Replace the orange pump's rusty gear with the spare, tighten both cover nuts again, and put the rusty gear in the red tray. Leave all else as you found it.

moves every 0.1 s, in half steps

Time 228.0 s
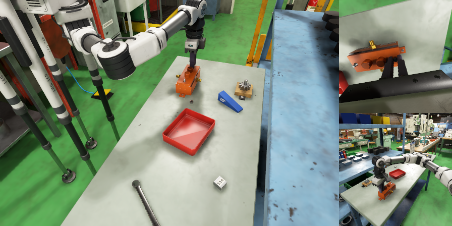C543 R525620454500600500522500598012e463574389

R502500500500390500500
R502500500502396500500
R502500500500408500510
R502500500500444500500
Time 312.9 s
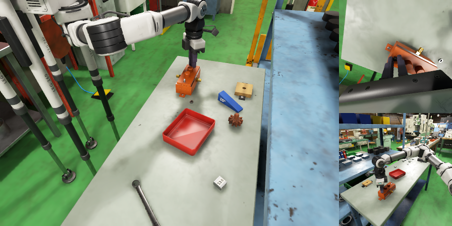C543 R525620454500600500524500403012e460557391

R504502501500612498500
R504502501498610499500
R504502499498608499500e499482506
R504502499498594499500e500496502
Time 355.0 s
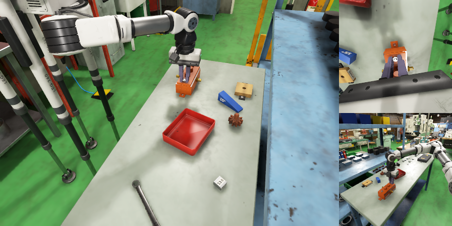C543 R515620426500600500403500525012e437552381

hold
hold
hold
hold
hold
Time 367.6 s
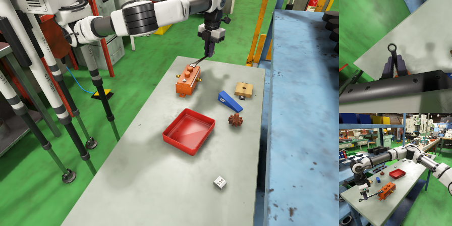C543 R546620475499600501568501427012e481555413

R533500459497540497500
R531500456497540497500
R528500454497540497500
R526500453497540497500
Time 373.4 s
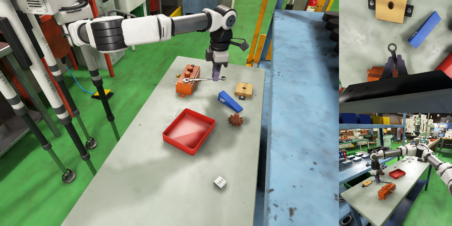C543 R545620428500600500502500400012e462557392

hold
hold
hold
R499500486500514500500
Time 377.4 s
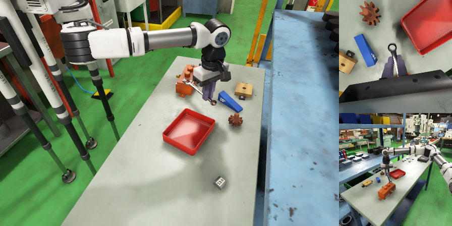C543 R536620400500600500418500443012e445559382

R566500560500426498500
R553498568500428498500
R543498568502432500500
R525500554502448500500
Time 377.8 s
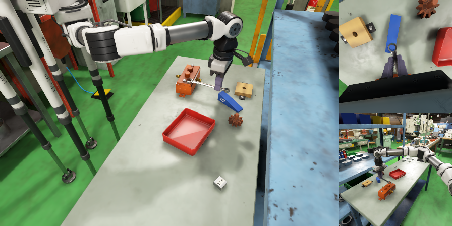C543 R547620414500600500457500410012e459561388

R511500537500468500500
R502500518500484500500
hold
hold
hold
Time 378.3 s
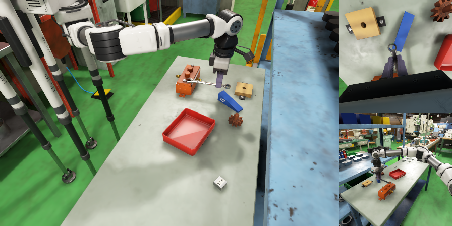C543 R548620417500600500467500406012e461562390

R498500500
R494500499
R490498500
R490498500
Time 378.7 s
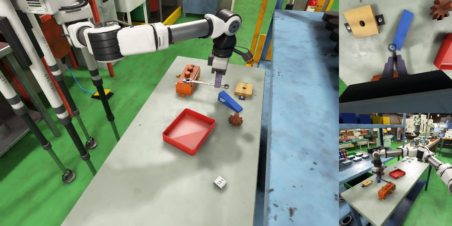C543 R546620417500600500467500406012e460562389

R490500500
R490500500
R490498502
R490498502
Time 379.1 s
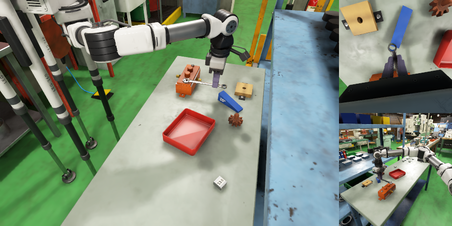C543 R544620417500600500467500406012e458561388

R492500502
hold
R500500500
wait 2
R494500485500512500500
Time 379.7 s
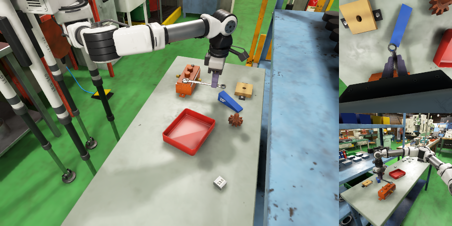C543 R543620417500600500466500406012e458561388

R487500470500524500500
R482498465500532500500
R478498458499538502500
R473498457499540502500
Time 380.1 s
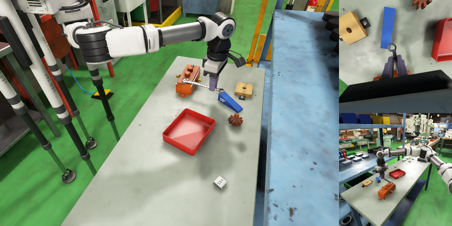C543 R541620411501600502446502416012e454561386

R469498458497540503500
R466500459497540503500
R462500462497540503500
R459500465497540505500
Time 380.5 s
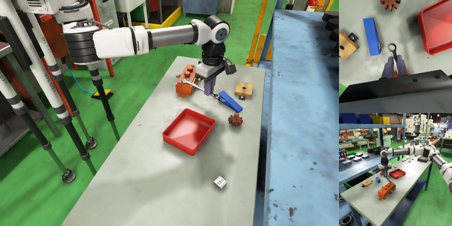C543 R536620405502600501425503433012e447559383

R457500467497540505500
R454500470497538507500
R452500472497538507500
R449500477497538507500e463492490
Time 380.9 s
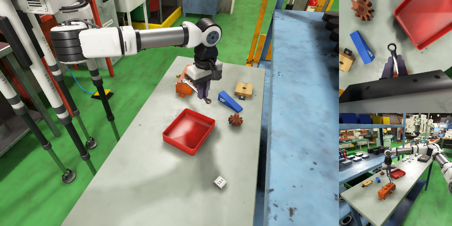C543 R529620400503600501410503456012e440557380

R448500479499540506500
R447500484499540506500
R445500486499538506500
R444500491500538508500
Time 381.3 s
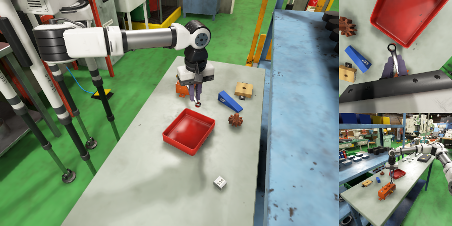C543 R522620397504600500402504482012e432555378

R443500493500538508500
R442500497500538508500
R441500502500538508500
R442500506502538508500
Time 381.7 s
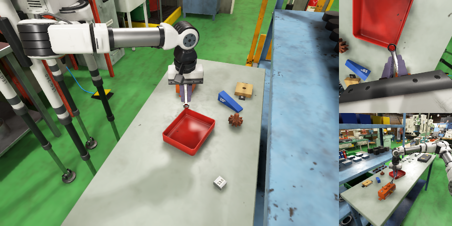C543 R514620396504600499400504509012e424552378

R445500509502536508500e466502494
R457500508502522510500e480512492
Re493504497
hold
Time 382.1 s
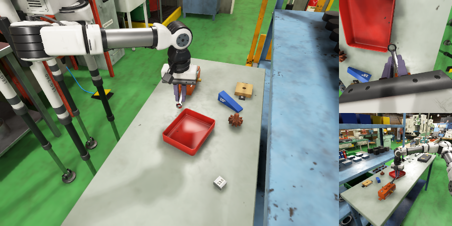C543 R510620397503600499402504521012e420553377

R479500507502502508500
hold
hold
R491500504502496508500
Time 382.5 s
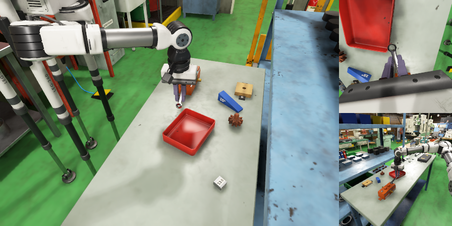C543 R510620397503600499402503521012e420552377

R500500502502490508500
R506500499501490506500
R509500494501490504500
R507500486
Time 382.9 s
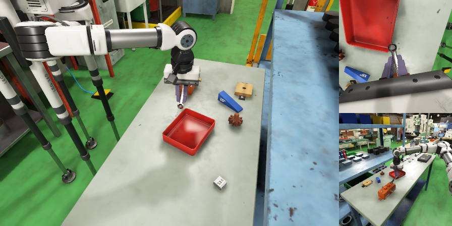C543 R511620396500600500401500516012e423553377

R505498478
R502488481
R501478487500498498500
R497466488500486498500
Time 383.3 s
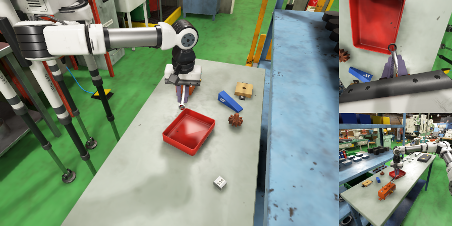C543 R512617392500600500401500514012e422553377

R491460480500470500500
R484472459502442501500
R476488440502416501500
R471498429500400500500
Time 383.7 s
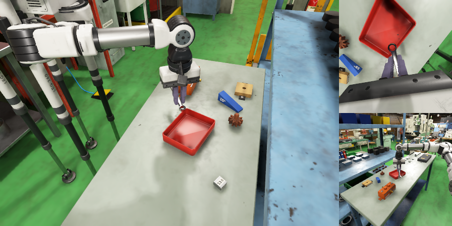C543 R508612382500600500406500466012e418554376

R468500427500394498500
R468500427502392500500
R468500427500392500500
R470500425500392500500
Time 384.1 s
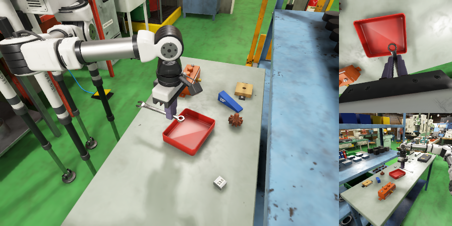C543 R501612367501600500459500409012e411560374

R468500425500392500500
R468500427500392500500
R470500427500392500500
R470500427500392502500
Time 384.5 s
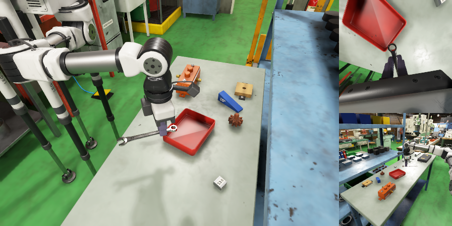C543 R494612351500600500537500407012e407565373

R468500425500392500500
R468498425500392500500
R468500427500392500500
R470500427500392500500
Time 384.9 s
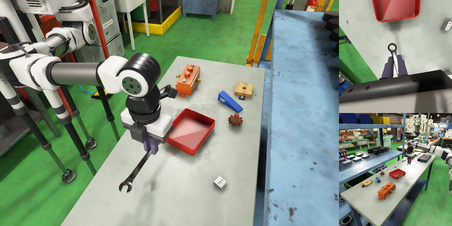C543 R487612335501600500592500461012e406568373

R470500427500392500500
R470506427500394500500
R471518431500400500500
R477546448498420500500
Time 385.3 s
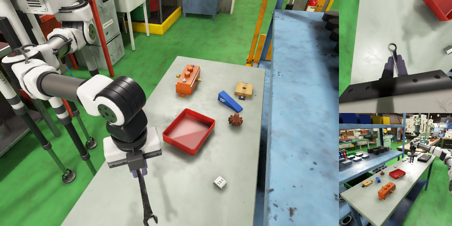C543 R481615319500600501594499534012e409570373

R486570466498446500500
R494578483500472500500
R499572494
R500554500
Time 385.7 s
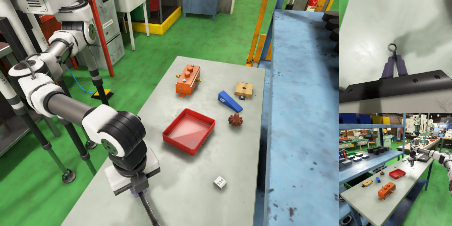C543 R480631316500600501587500550012e409577372

R500534500498500500518
R500516500
R500504502
hold
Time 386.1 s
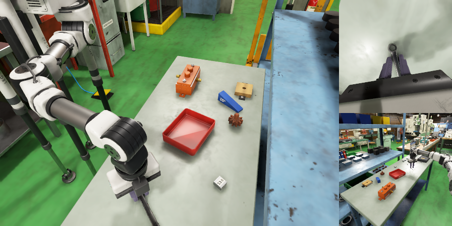C543 R480634316500600500587500550027e408579372

hold
hold
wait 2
R500482500
R500462500
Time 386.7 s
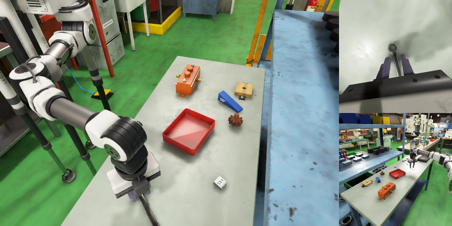C543 R480633316500600500587500550030e408579372

R500436500
R502420501
R513422511
R530440524
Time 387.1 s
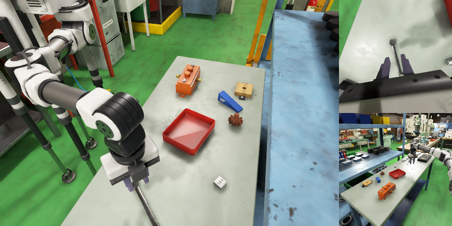C543 R481617317500600500587500550030e410571372

R553468541
R571488557
R584498567
R589498571
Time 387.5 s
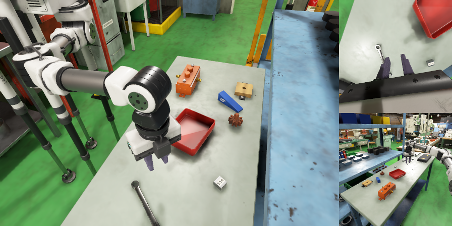C543 R495613328500600500587500550030e417569373

R589500571e559508505
R589500571e560506509
R591502571
R591500571
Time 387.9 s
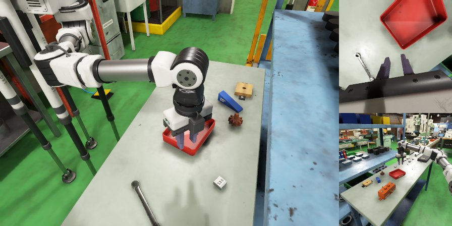C543 R514613344500600500587500550030e430569375

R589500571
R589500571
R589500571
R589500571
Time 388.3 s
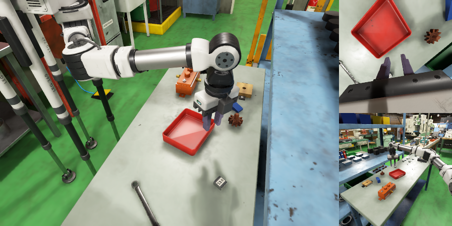C543 R533613360500600500587500550030e447569380

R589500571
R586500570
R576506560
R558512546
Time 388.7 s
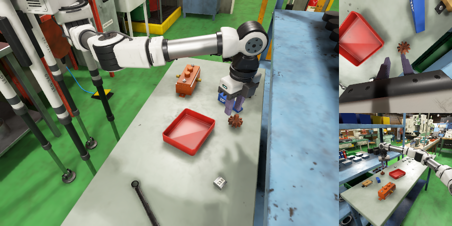C543 R551613374500600500587500550030e463568390

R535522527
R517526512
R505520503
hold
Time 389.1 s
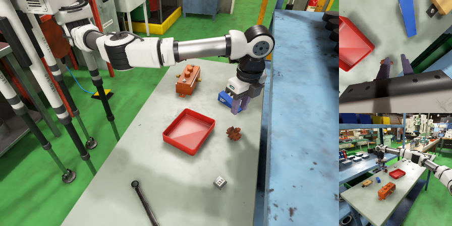C543 R556618378500600500587500550030e468571393

hold
hold
R498498492500522500538
R494500483498546500500
